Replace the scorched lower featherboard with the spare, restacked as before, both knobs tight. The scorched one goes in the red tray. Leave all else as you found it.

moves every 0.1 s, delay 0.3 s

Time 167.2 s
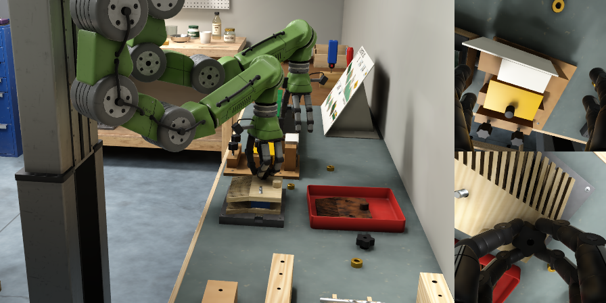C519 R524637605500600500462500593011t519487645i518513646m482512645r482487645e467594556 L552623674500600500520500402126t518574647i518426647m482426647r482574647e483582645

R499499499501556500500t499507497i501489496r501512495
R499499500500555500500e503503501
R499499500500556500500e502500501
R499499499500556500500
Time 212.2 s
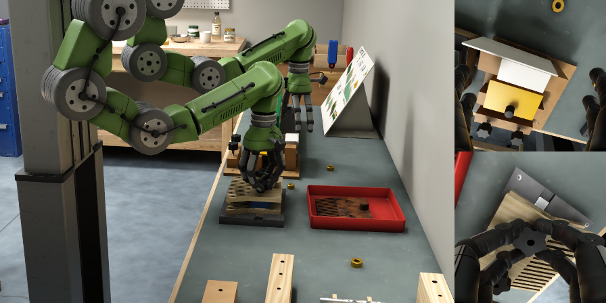C519 R521637583500600500412500453008t519488645i518512645m482512645r482488645e457591544 L552623674500600500520500402126t518574647i518426647m482426647r482574647e483583645

R499499500500556500500i500484493m500484493r500516493
R499499500500556500500t499510496i500485494m500486494
R499499500500556500500t499509496i500487494m500487494r500514494e502502501
R499499500501556500500t499507497i500489495m500489496r500512495e500498500
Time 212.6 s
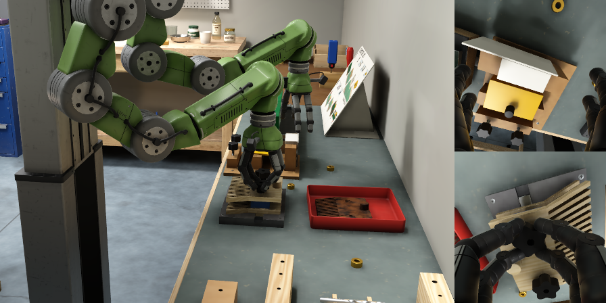C519 R521637583500600500410500544009t519487645i518512645m482513645r482487645e457596544 L552623674500600500520500402126t518574647i518426647m482426647r482574647e483583645

R499500500501556500500i500490496m500490496r500511496
R499499500500556500500t500507497e502501501
R500500500500556500500r500511496e502498501
R500500500500556500500e501499500
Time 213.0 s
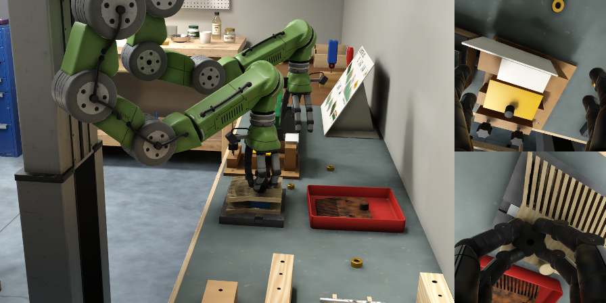C519 R521637583501600500473500596009t518487646i518512645m482513645r482487645e458597544 L552623673500600500520500402126t518574647i518426647m482426647r482574647e483583645

R499499499501556500500e502501500
R499500500501556500500e501500500
R499500500500556500500e501499500
R499500499500556500500
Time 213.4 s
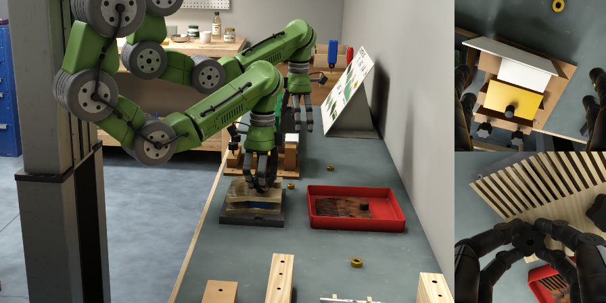C519 R521637583500600499553500585010t519486646i518512645m482513645r482487646e458598545 L551623674500600500520500402126t518574647i518426647m482426647r482574647e483583645

R499500499500556500500
R499500499500544500500e502504501
R499500499500522500500
hold
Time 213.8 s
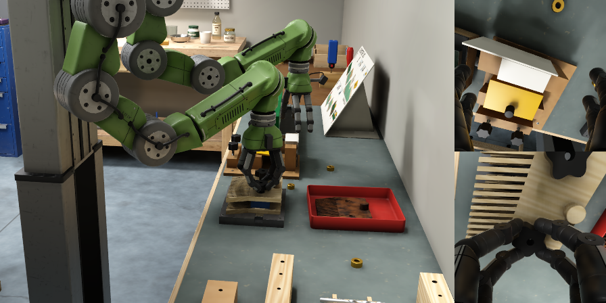C519 R521637583500600499598500517010t519486646i518512645m482513645r482487645e459598545 L552623674500600500520500402126t518574647i518426647m482426647r482574647e483583645

hold
R499499499500499499500t500506497i500493497m500493497r500509496
Rt500502499i500498499m500497499r500503499
R499500499500499500500t500499500i500501500m500501500r500499500
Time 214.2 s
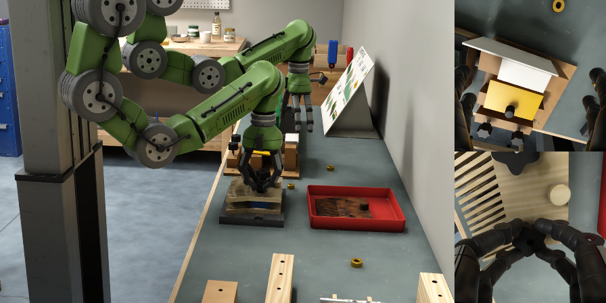C519 R521637583499600499597500477010t519486646i518512645m482513645r482487645e459599545 L552623674500600500520500402126t518574647i518426647m482426647r482574647e483583645

Rt500498500i500501500m500501500r500499500
Rt500498500i500502500m500502500r500498500
R499500499500497500500t500497500i500502500m500503500r500498500
R499499499500488500500t500494500i500508500m500507500r500493500
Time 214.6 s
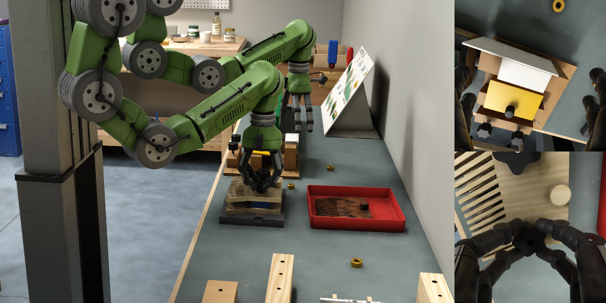C519 R521637583500600499598500478011t519486645i518513646m482514645r482486646e459599545 L552623674500600500520500402126t518574647i518426647m482426647r482574647e483583645

R499499499500477500500t500491501i500513501m500513501r500490501
R500499500500462499500i500515501m500515502
R500499500501450499500i500513501m500514502
R499500499500445500500i500503500m500504500
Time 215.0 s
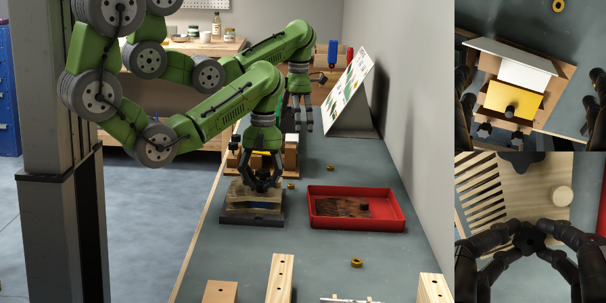C519 R521637583500600499599500486017t519482646i518515645m482515645r482483646e459599545 L552623674500600500520500402126t518574647i518426647m482426647r482574647e483583645

R498500499500444500500t500499500i500498500m500499500
R498500499500444500500m500496500
R499499499500444500500
R499499499500444500500
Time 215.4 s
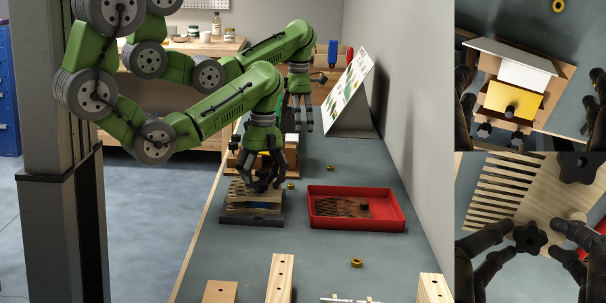C519 R521637583501600500586500551039t519475646i518530646m482530647r482475647e458597545 L552623674500600500520500402126t518574647i518426647m482426647r482574647e483583645

R499499499500445500500
R499500499500444500500
R499500500500444500500
R499499500500444500500
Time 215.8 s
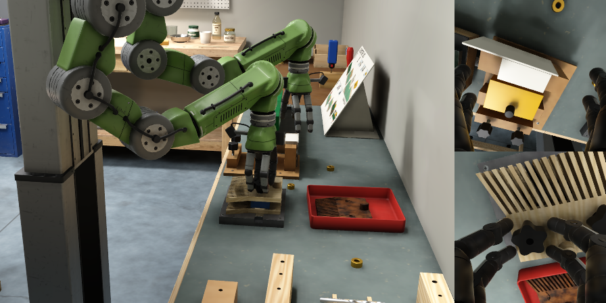C519 R521637583500600500519500598036t519474646i518526646m482526647r482475647e457593544 L552623674500600500520500402126t518574647i518426647m482426647r482574647e483583645

R499499499500444500500
R499500499500444499500
R499499499501444500500
R499499499500444500500
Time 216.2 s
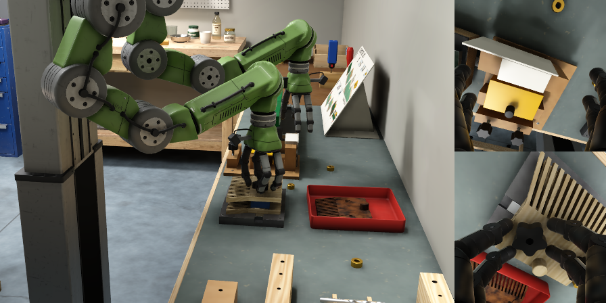C519 R521637583500600500440500580036t519474646i518526646m482526647r482475647e457590544 L552623674500600500520500402126t518574647i518426647m482426647r482574647e483583645

R499499499500444500500
R498500499500444500500
R499499499501444499500
R499499500501445499500e500499500
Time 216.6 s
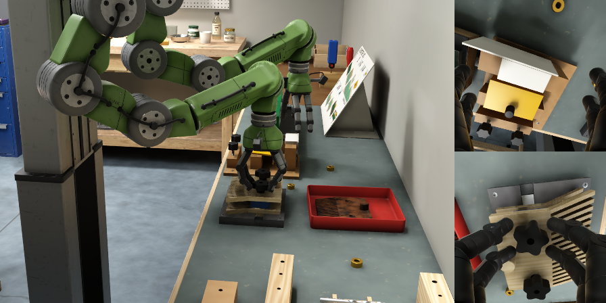C519 R521637583500600500400500509036t519474646i518526646m482526647r482475647e456586543 L552623674500600500520500402126t518574647i518426647m482426647r482574647e483583645

R499500499500445500500
R499500499500444500500e501500501
R499499499500444500500e500501500
R499499499500444500500e500501500
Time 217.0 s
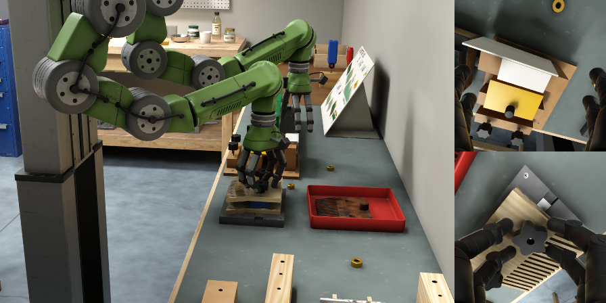C519 R521637583500600500426500432036t519474646i518526646m482526647r482475647e456584543 L552623674500600500520500402126t518574647i518426647m482426647r482574647e483583645

R499499500500444500500
R499499500500444500500e500501500 Le500499500
R499499499501448500500
R499500499501467500500
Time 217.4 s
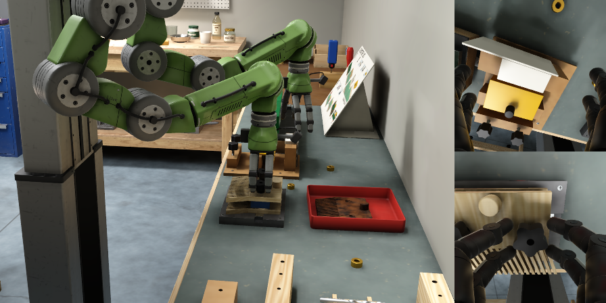C519 R521637583499600500501500400036t519474646i518526646m482526647r482475647e456584543 L552623674500600500520500402126t518574647i518426647m482426647r482574647e483583645

R499500499500488500500
hold
hold
R499499499500494499500t500505500i500495500m500494500r500506500
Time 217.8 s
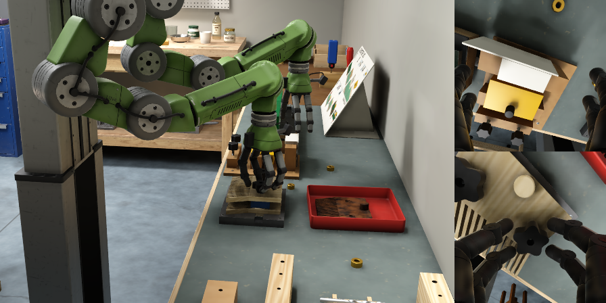C519 R521637583499600500565500424036t519474646i518526646m482526647r482475647e456583543 L552623674500600500520500402126t518574647i518426647m482426647r482574647e483583645

R498499499500488499500t500511500i500490500m500489500r500511500
R498500499i500489500
Rt500507498i500490498m500489497r500511497
Rt500516493i500476490m500476489r500525489
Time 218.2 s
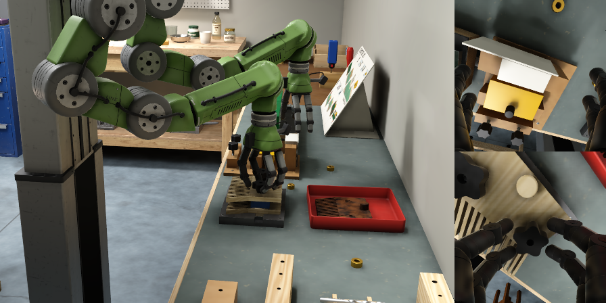C519 R521637583500600499569500427034t519475646i518526646m482525647r482475647e456583543 L552623674500600500520500402126t518574647i518426647m482426647r482574647e483583645

R500499499500503500500t500518492i500475488m500473487r500528487
R499499500500518500500t499515494i500478490m500477489r500523489
R499498500500535500500
R499498500501547500500t499510495i500481491m500480490r500521490
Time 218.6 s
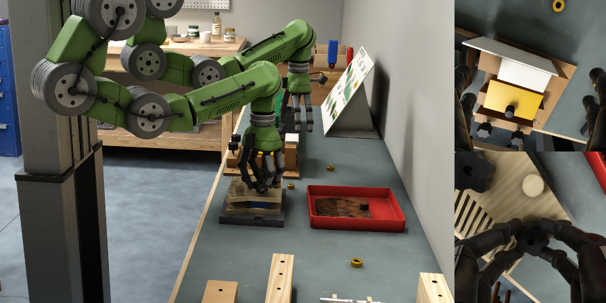C519 R521637583500600499573499432012t519486645i518514645m482514645r482487645e456583543 L552623674500600500520500402126t518574647i518426647m482426647r482574647e483583645

R499498500500553500500m500480491r500520491
R499498500500556500500t499508496i500484493m500483492r500517492
R499498500500556500500t499507497i500486494m500485493r500516493
R499499500500556500500t499506498i500487495m500486494r500514494
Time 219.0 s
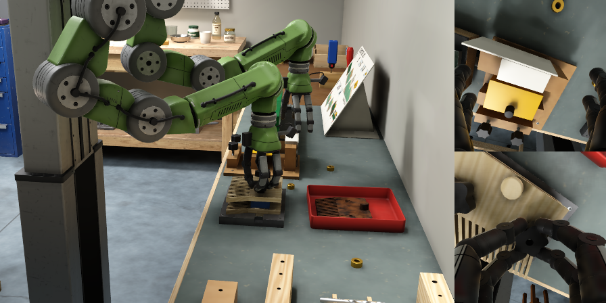C519 R521637583499600500536500407006t520490644i518512645m482512645r482488645e456585543 L552623673500600500520500402126t518574647i518426647m482426647r482574647e483583645

R499499500500556500500i500488495m500487495
R499498500500556500500t499505498i500489495r500513495
R500499500500556500500t499504498i500490496m500489496r500511496
R500499500500556500500t499503498i500492496m500490496r500510496
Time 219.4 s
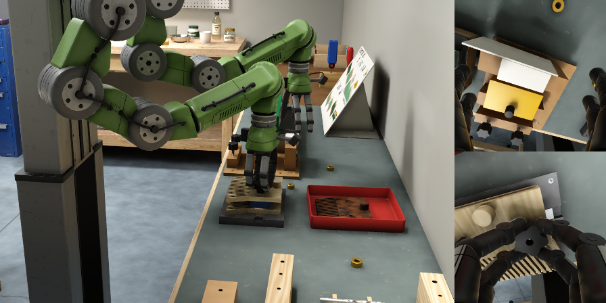C519 R521637583499600500456500410007t520489644i518513645m482513645r482488645e457589544 L552623674500600500520500402126t518574647i518426647m482426647r482574647e483583645

R499499500499556500500t499502499i500492497m500491497r500508497
R499499500499556500500i500493497m500492497
R500499499500556500500t499504499i500492497m500490496r500510496
R500499499500556500500i500491497
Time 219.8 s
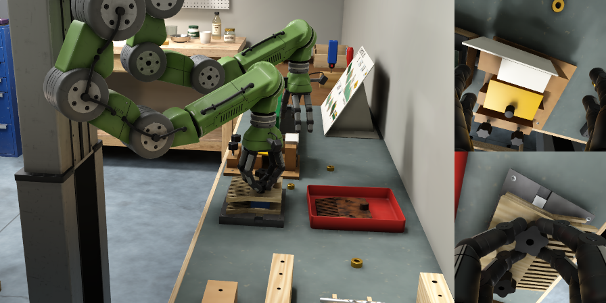C519 R521637583500600501404500473008t520489645i518513645m482513646r482488645e457594544 L552623674500600500520500402126t518574647i518426647m482426647r482574647e483583645

R499499499500556500500e501502501
R499499499500556500500i500492497m500491496r500509496
R499499499500556500500t499502499i500493497m500492497r500508497e501501501
R499499499500556500500i500495498m500493497r500507497e502500500
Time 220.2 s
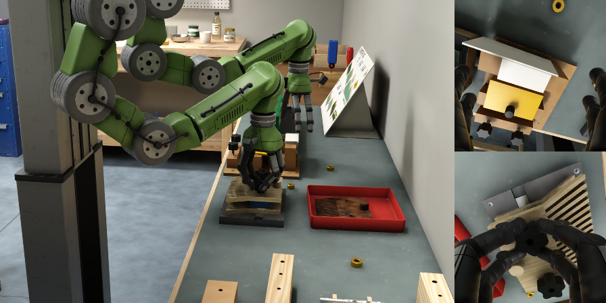C519 R521637583500600500415500553008t520489645i518513645m482513646r482487646e458598544 L552623674500600500520500402126t518574647i518426647m482426647r482574647e483583645

R499499499500556500500t499501499m500494498r500506498e501499500
R499499499500556500500i500496498e500500500
R499499499500557500500i500495498e501500500
R499499499500557500500t499503499i500493498m500492497r500509497e501500500
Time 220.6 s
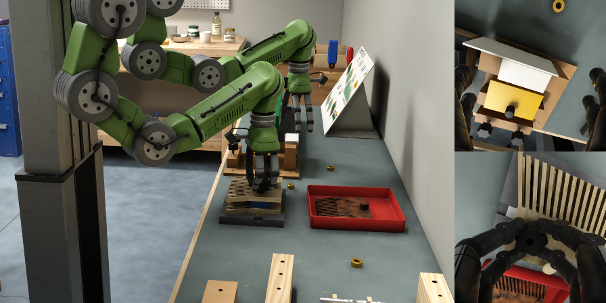C519 R521637583500600500482500598009t520488645i518513645m482513646r482487646e458598545 L552623674500600500520500402126t518574647i518426647m482426647r482574647e483583645

R498499499500556500500t499504499i500491497m500490496r500511496e500499500
R498499499500556500500t499505498i500491496e500499500
R498499499500556500500i500491496e500500500
R498499500500556500500t499503499i500493497m500491497r500509497
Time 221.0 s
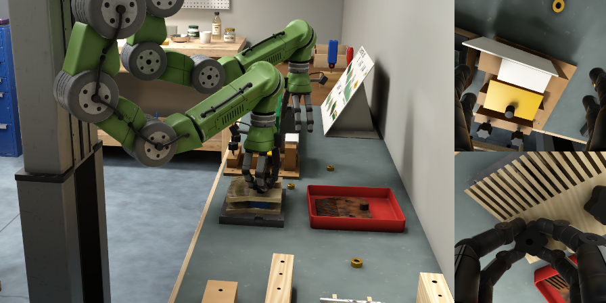C519 R521637583500600500562500579009t520488645i518513645m482513646r482487646e458598545 L552623674500600500520500402126t518574647i518426647m482426647r482574647e483583645

R498499500500552499500t499502499i500494498m500492497r500507497
R498499500501533499500m500493497
R499499500501512500500t499501499i500495498r500506497
Rm500494498
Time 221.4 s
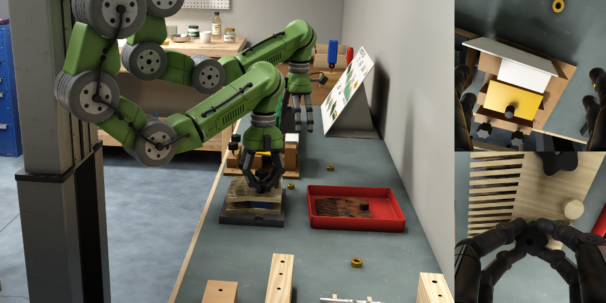C519 R521637583500600499600500507008t520489645i518513645m482513646r482487646e459598545 L552623674500600500520500402126t518574647i518426647m482426647r482574647e483583645

Rt499502499m500493497r500507497
Rt499503499i500493497m500492497r500509497
Rt499499500i500498498m500497498r500504498
R498499500500499500500t499491501i500506500m500506500r500494500
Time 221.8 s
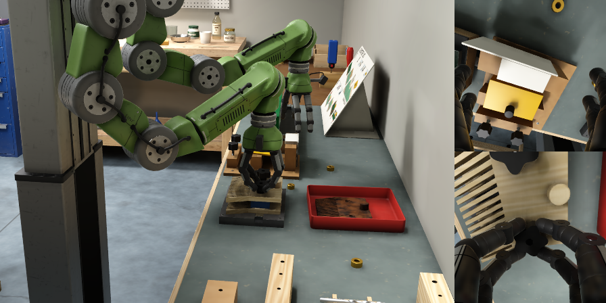C519 R521637583500600500597500477009t520488645i518513645m482513645r482487645e459600545 L552623674500600500520500402126t518574647i518426647m482426647r482574647e483583645

Rt499487502i500512501m500512501r500488501
R498499500500499500500t499486502i500513502m500513501r500487501
Rt499490501i500509501m500509501r500487501
R499500499500497500500t500497501i500504501r500494501
R500499499500488500500t499500500r500499500
R499499499500476500500t500501500
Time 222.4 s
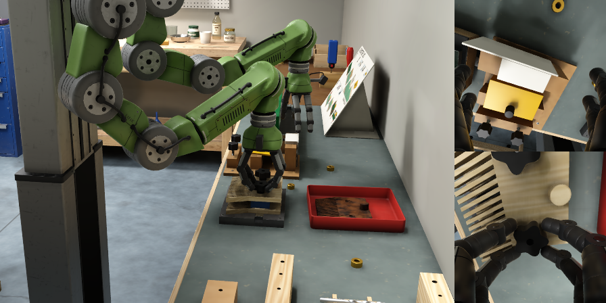C519 R521637583500600500598500478030t519477646i518523646m482522646r482478646e459600545 L552623674500600500520500402126t518574647i518426647m482426647r482574647e483583645

R499500499500462500500
R499500499500450500500r500501500
R499499499500445500500
R498499499500444500500
